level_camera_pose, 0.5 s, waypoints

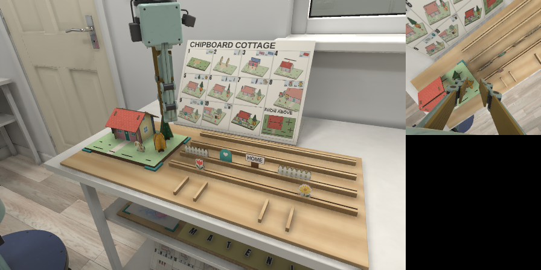R -104 236 591, -2 100 1, 32 2 -95, 39. Base. Camera 382, -3 47 88, 100 6 0
R474559398498600501532502405039 B500500500

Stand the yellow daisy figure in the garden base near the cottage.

R515567370500600500578500438039
